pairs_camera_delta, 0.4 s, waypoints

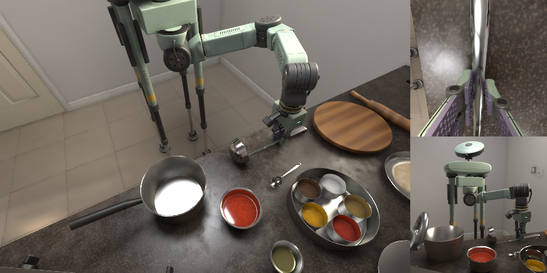R 260 6 677, 11 62 78, 43 68 -60, 15. Camera 1374, -5 -65 -76

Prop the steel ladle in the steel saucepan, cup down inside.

position x=-23 y=-38 z=-125 rotation rx=+4.3 ry=+15.9 rz=+2.7 grip=-15
